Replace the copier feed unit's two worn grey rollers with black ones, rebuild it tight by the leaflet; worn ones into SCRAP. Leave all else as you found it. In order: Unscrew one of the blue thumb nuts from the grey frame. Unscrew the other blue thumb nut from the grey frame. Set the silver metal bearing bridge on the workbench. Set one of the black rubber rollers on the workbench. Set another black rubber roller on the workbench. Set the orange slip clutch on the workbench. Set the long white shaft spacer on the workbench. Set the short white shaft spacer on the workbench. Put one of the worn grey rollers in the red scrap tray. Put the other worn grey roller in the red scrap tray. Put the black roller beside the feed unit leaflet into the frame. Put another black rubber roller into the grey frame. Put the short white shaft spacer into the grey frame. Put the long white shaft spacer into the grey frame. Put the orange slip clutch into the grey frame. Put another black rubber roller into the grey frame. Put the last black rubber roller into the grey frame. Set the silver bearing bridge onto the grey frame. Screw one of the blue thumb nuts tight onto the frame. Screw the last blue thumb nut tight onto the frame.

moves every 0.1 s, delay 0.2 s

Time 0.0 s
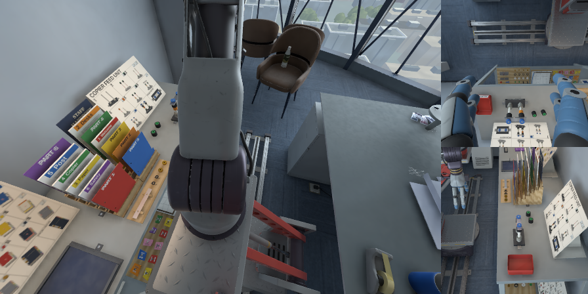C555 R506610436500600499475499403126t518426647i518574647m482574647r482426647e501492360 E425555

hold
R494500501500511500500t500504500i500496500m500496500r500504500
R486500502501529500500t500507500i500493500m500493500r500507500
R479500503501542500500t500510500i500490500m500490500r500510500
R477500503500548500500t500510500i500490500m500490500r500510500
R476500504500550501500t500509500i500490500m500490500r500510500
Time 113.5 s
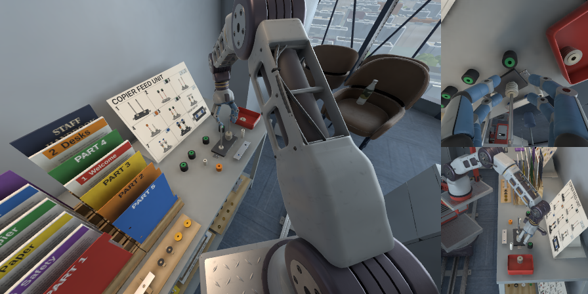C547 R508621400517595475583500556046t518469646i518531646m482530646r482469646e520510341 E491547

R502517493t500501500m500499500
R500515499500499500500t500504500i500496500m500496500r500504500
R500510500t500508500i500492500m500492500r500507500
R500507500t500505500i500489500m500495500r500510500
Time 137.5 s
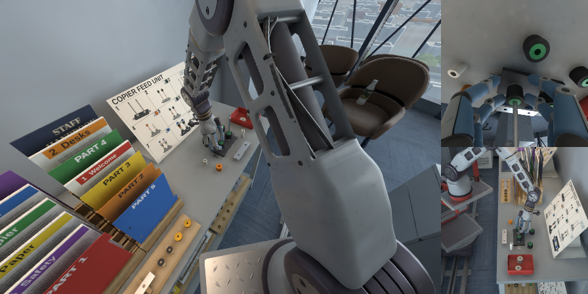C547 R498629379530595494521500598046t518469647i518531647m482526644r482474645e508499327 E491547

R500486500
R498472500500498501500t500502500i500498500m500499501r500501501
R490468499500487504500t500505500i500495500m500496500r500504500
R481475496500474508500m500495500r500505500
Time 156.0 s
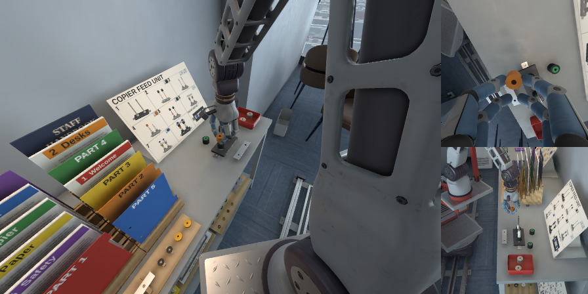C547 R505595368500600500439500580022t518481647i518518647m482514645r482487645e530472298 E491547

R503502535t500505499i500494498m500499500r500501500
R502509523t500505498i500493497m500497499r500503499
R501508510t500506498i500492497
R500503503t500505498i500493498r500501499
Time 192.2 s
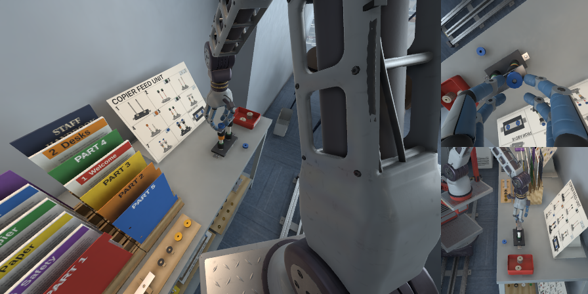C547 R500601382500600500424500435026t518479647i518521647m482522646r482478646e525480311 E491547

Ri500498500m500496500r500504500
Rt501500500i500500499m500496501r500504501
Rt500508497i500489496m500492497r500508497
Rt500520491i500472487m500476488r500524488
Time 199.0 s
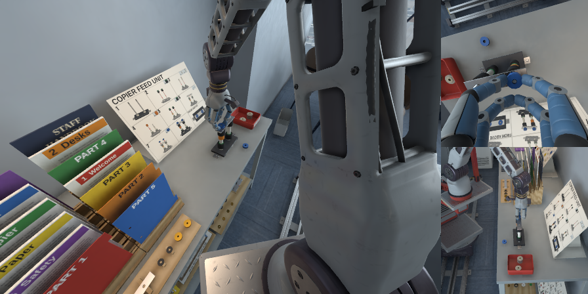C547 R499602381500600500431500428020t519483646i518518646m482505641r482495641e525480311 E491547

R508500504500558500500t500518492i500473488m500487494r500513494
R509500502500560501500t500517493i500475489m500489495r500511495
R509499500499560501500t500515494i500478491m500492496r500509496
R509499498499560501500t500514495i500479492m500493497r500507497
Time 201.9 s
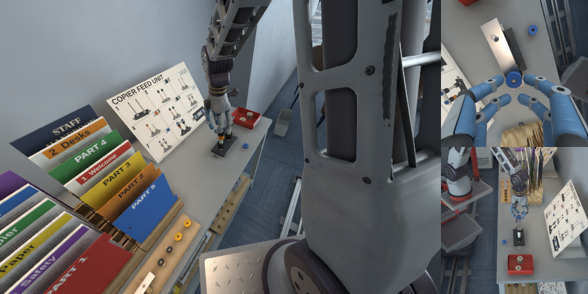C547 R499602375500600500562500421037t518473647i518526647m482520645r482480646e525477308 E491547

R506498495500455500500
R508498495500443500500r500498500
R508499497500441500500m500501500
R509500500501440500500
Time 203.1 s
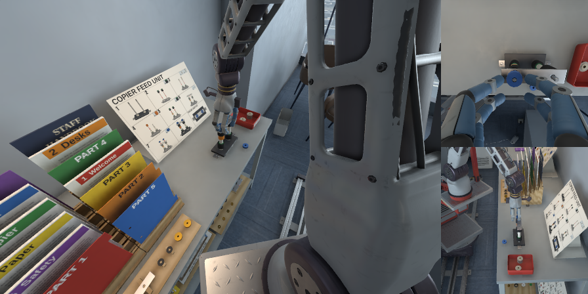C547 R507601377500600500517500599034t518475646i518525647m482525646r482475646e529477308 E491547

R497500508500440500500
R496500508500440499500
R494500507500440499500
R492500505500440500500
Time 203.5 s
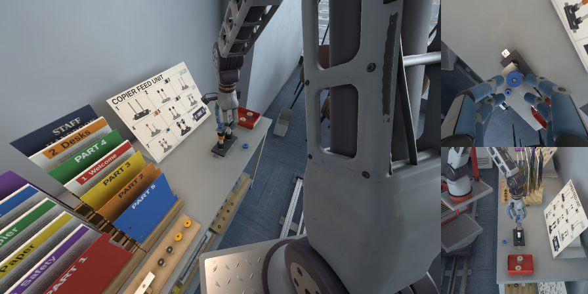C547 R506601381500600500443500582034t518475646i518525647m482525646r482475646e528479310 E491547

R491501503500440500500
R491502501501440500500
R491501499501442500500t500501500i500498499m500499500r500501500
R493500498500450499500t500504500i500494499m500496500r500504500
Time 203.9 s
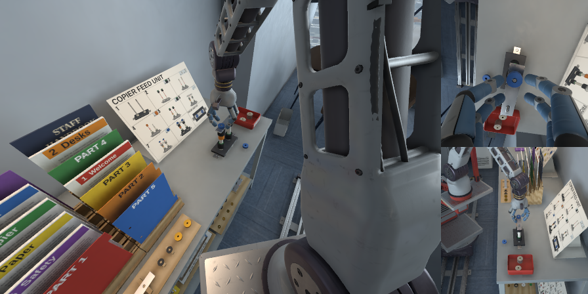C547 R503601383500600500400500508034t518475646i518525647m482525646r482475646e526480312 E491547

R495500498500460499500i500494500
R496500498500474500500t500504500m500496500r500504500
R498500499500486500500t500504500i500496500m500496500r500504500
R499500500500494500500t500504500i500501500m500496500r500504500
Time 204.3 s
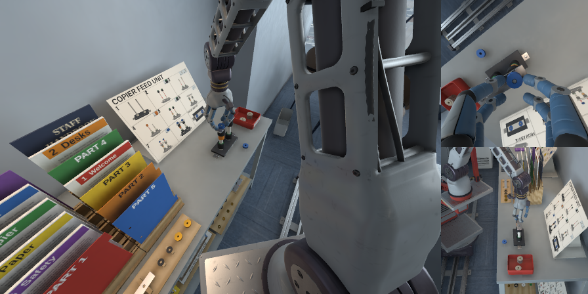C547 R500601382500600500417500444027t518479646i518521647m482522646r482478646e525480312 E491547

R500500500t500499500m500496500r500504500
Rt500511496i500482493m500485494r500515494
Rt500523489i500465482m500469484r500531484
R500500500500503500500t500531484i500457474m500463476r500537476
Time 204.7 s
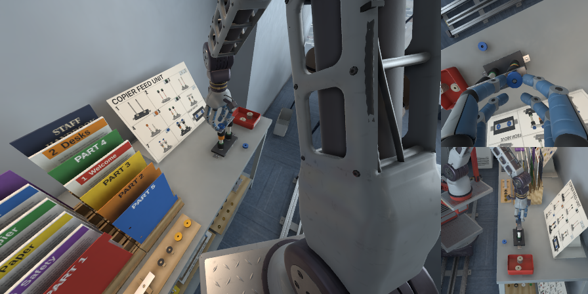C547 R500601382500600500422500437025t518480647i518521647m482517646r482482646e525480311 E491547

R503500502500521500500t500527486i500461477m500476485r500524485
R506500503500543500500t500526487i500463480m500479488r500521488
R508499503500555501500t500524489i500465482m500481490r500519490
R509499501500558501500t500523490i500466483m500482491r500518491
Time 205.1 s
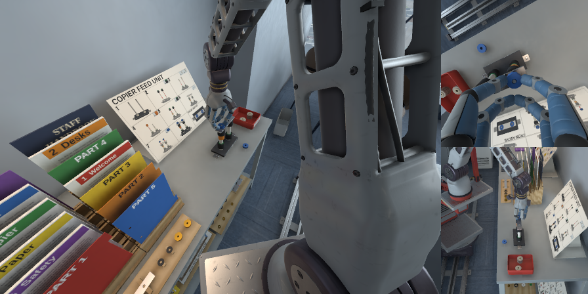C547 R501602382500600500411500455020t518483646i518518646m482505641r482495641e525480312 E491547

R509500499500558500500t500522490i500467484m500483491r500517491
R509500498500557500500t501521491i500469485m500485492r500515492
R508500496499557501500t501519492i500471487m500487493r500513493
R507500494499558501500t500518493i500472488m500488494r500512494
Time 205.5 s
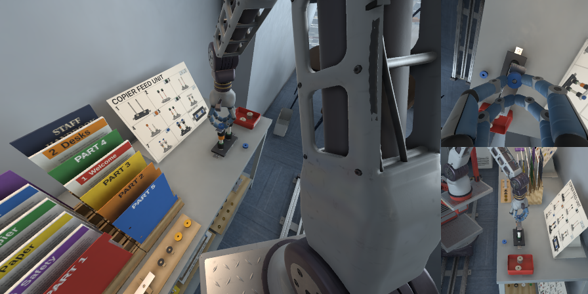C547 R504602382500600500407500537020t518483646i518518646m482505642r482495642e527479311 E491547

R505500493500558500500t500517493i500473489m500489495r500511495
R504500492500557500500t500520492i500470486m500486493r500514493
R502500492500557501500t500530484i500457474m500473482r500527482
R501500491499558501500t500534480i500452467m500468476r500532476
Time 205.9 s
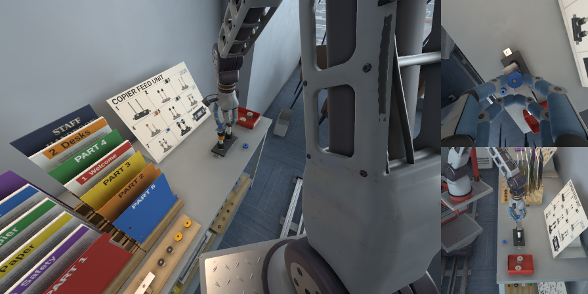C547 R507602379500600500476500597020t519482646i518518647m482505642r482494642e528478309 E491547

R499500491499558500500t499536479i500451466m500467475r500533475
R497500492499557500500
R495499493500557500500
R494499494500558501500
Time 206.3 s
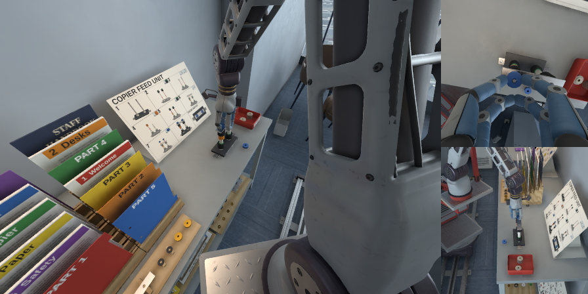C547 R506602376500600500557500582019t518483646i518517646m482504641r482495641e528477307 E491547

R493500495500558501500
R492500497499557501500
R493499499499553500500
R493499500500548500500
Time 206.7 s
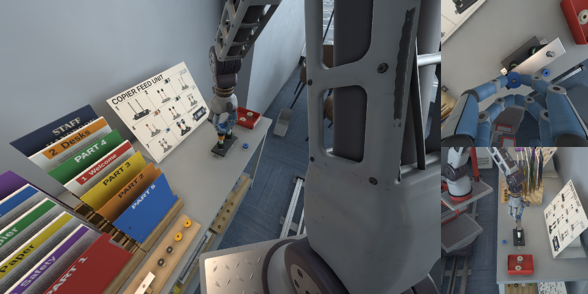C547 R503602374500600500599500512019t518482646i518517646m482504641r482495641e527476306 E491547

R494500500500541500500
R495499501500536501500
R496499501500531501500
R497500501500526500500
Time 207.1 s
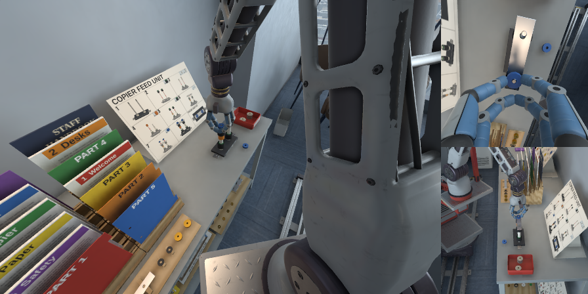C547 R501602374500600500591500458019t517482646i518517646m482504641r482495641e526477307 E491547

R497500501499521500500
R497500499499518500500t502530484i499459475m500473481r500527482
R497499498499513500500t499511496i500483494m500488495r500511495
R497499497500508500500t499498500i500501500m500499500r500501500
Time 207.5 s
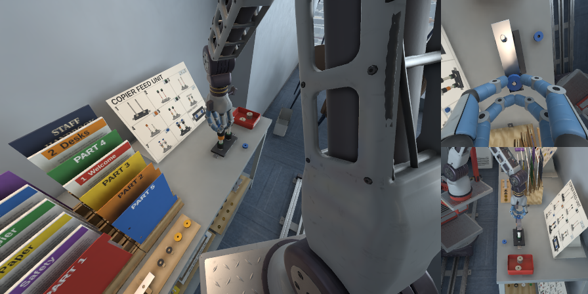C547 R500602376500600500568500427017t517483646i518516646m482505642r482495641e525477308 E491547

Rt499498500i500501500m500501500r500499500
Rt499498500i500501500
R498501499i500500499m500500499r500500499
Rt499498500i500502500m500501500r500499500
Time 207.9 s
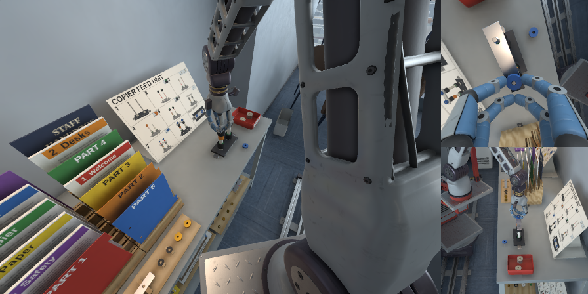C547 R500601376500600501563500422024t516480647i518520647m482507643r482493643e525477307 E491547

Rt501494499i500506499m500509501r500491501
Rt502490500i500510500m500517503r500484503
Rt503493500i500507499m500517503r500483503
Rt502498500i500504500m500513503r500487503
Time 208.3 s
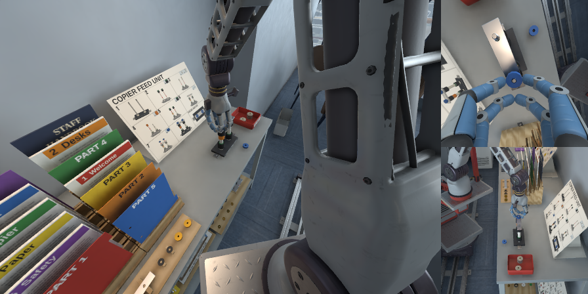C547 R499602375500600501563500422031t515476646i518523647m482511643r482489643e525477307 E491547

Rm500507502
Rm500504501r500496501
hold
hold
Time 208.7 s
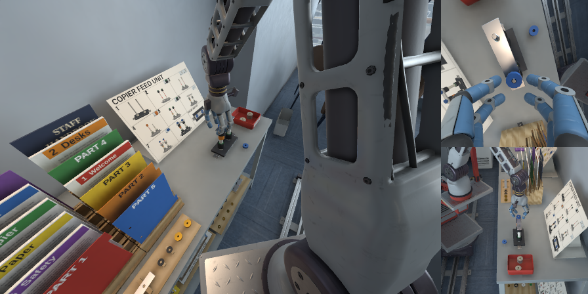C547 R499602375500600500563500423041t518472646i518529646m482527647r482473646e525477307 E491547

Rm500501500
R500496499
R500489499
R502481499500489500500
R507474498500470500500
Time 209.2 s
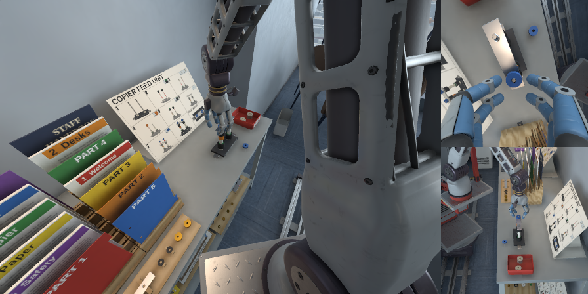C547 R499599375500600500563500423041t518472646i518529646m482528647r482473646e526477306 E491547

R517476498500455500500
R529488500500449499500
R536504503500447499500
R537515504500446499500
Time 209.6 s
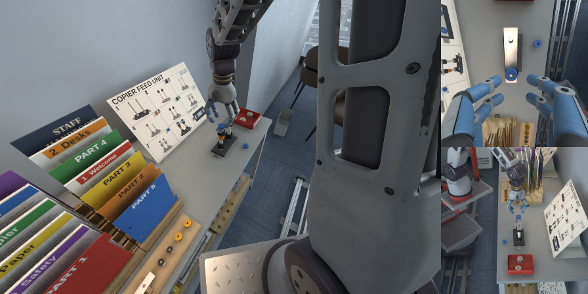C547 R506591375500600500595500469041t518472646i518529646m482528647r482472646e530473301 E491547

R534523505500446499500
R531527506500446499500
R528529507500446499500
R526530508501446500500
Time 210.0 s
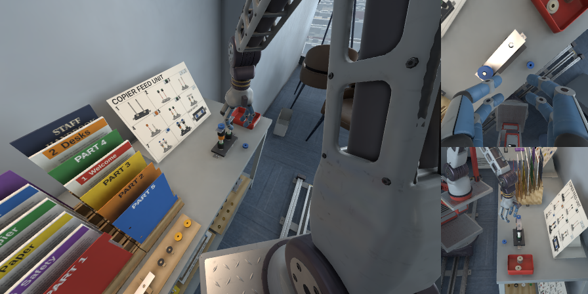C547 R521600377500600500589500547041t518472646i518529646m482528647r482472646e535475306 E491547

R523531509501446500500
R521531510500446499500
R517532511500446499500
R513533510501446499500
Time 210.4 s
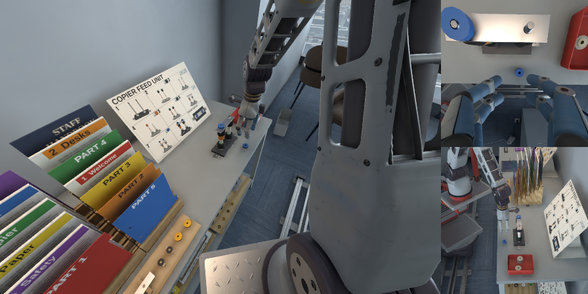C547 R531613380500600500529501596041t518472646i518529646m482528647r482472646e538481316 E491547

R509531509501449499500
R504527507500456499500
R501520505500469500500
R500509502500485500500
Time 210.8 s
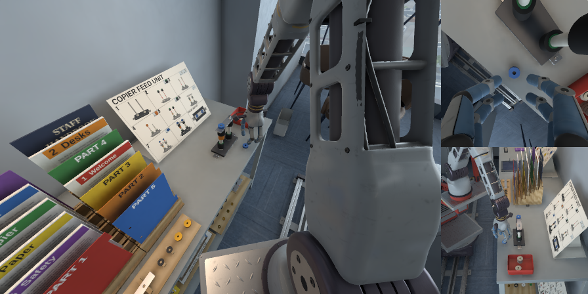C547 R535626384500600500457501590041t518472646i518529646m482528647r482472646e539489326 E491547

R500502501
hold
hold
R500509500
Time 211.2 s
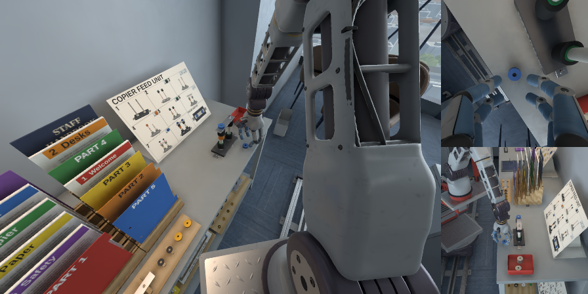C547 R535629385500600499445501584041t518472646i518529646m482528647r482472646e539490328 E491547

R500518500i500499500m500498500r500501500
R500519500t501504500i500495500m500495500r500505500
R500512500t501508500i500492500m500492500r500508500
R500506500t500510500i500490500m500495500r500504500
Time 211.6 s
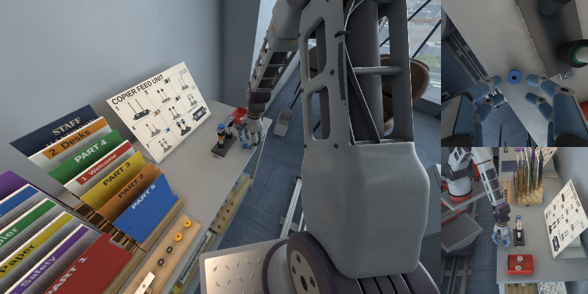C547 R535634385500600499446501584039t518472646i518527646m482526647r482473646e539493331 E491547

Rt500504500i500495500m500495500r500504500
Rt500504500i500496500m500496500r500504500
Rt500507497i500488496m500487496r500513496
Rt500519492i500473487m500473487r500527488
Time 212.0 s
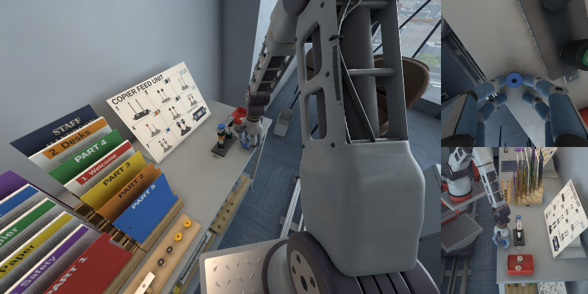C547 R535636385500600500446500584024t519480646i518520647m482519646r482480646e539494332 E491547

Rt500526487i500462478m500465479r500535480
Rt500521490i500468483m500479488r500521488
R500495500t500521491i500471487m500485493r500515493
R500489500500497500500t500519492i500474489m500488495r500512495
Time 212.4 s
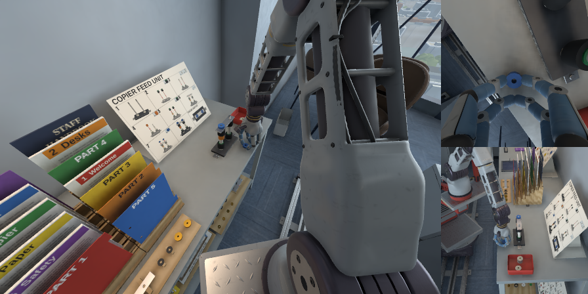C547 R535636385500600499446501584020t519482645i518517645m482505640r482495641e539494332 E491547

R498478502500484500500t500518493i500476490m500489496r500511496
R496467504500469500500t500516494i500477490m500491496r500509496
R493458505501459500500t500514495i500479492m500493497r500507497
R491454505500454500500t500512496i500482493m500495498r500505498
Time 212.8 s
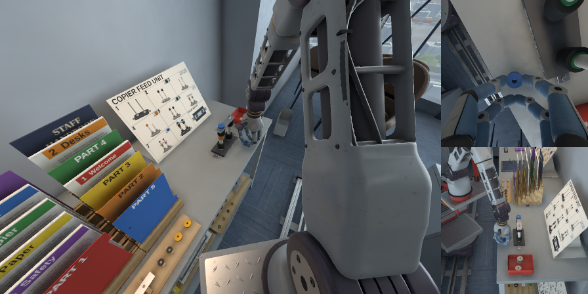C547 R534627386500600500428500569020t519482646i518518646m482505642r482494642e539490327 E491547

R489452505500452499500t500511496i500484494m500498499r500502499
R486452505500451499500t500509497i500486496m500499500r500501500
R483453505500451500500t500508498i500488497m500501501r500499501
R480455507500451500500t500507498i500490497m500502501r500498501
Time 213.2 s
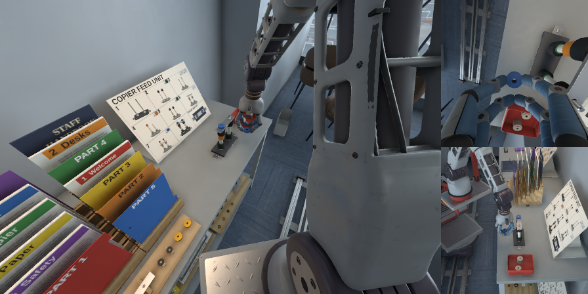C547 R530607388500600501400500507021t519482646i518518646m482506642r482493642e538481317 E491547

R473460509500451499500t500506498i500491497m500503501r500497501
R467469511500452499500t500505498i500493498m500505501r500496501
R464490513499453500500t500504499i500495499m500506502r500495502
R465510512499455500500t500503499i500496499m500505502r500495502
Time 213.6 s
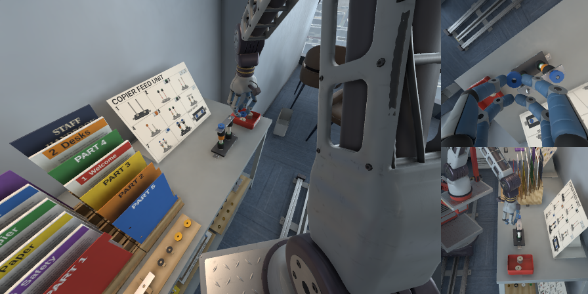C547 R519590392500600501421501439022t519481647i518519647m482509643r482490644e534478311 E491547

R475521508500463500500t500505499i500494498m500502501r500498501
R487520503501472500500t500505498i500493498m500499500
R496514500501485500500r500501499
R499506499500495500500m500499500
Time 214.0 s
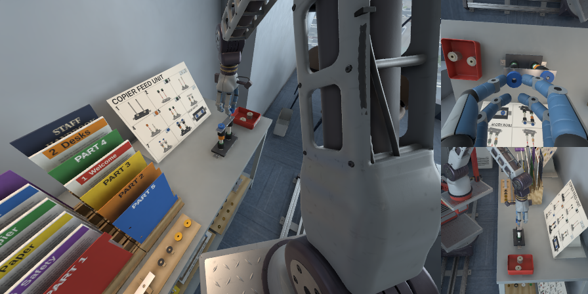C547 R508596395500600500468500405022t519481647i518519647m482513645r482487645e529483317 E491547

R500500500
Rt500506498i500491497m500498499r500501499
Rt500507498i500489496m500496498r500503499
R500501501
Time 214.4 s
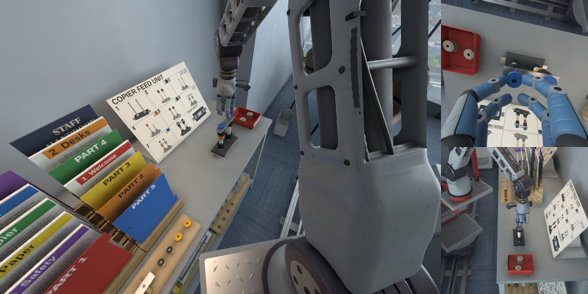C547 R507597395500600500469500405022t519481646i518519647m482512645r482488644e528483318 E491547

R500502501t500509497i500488496m500496498r500504499
R500505501m500498499
R500507500t500510497i500486496m500497499r500504499
R500509500t500515494i500479491m500490496r500510495
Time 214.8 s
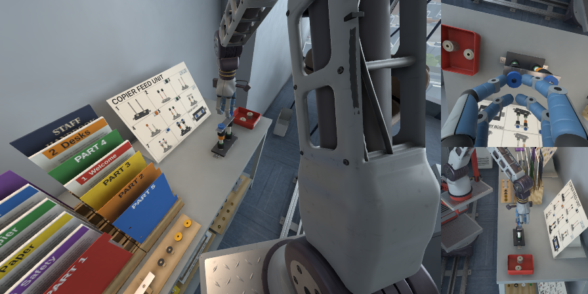C547 R507598395500600500469500405021t519481646i518519646m482508643r482491643e528484318 E491547

R500508500t500517493i500476489m500488494r500512494
R500505500i500476490m500489495r500511495
Rt500516494i500478491m500492496r500509496
Rt500515494i500479492m500493497r500508497
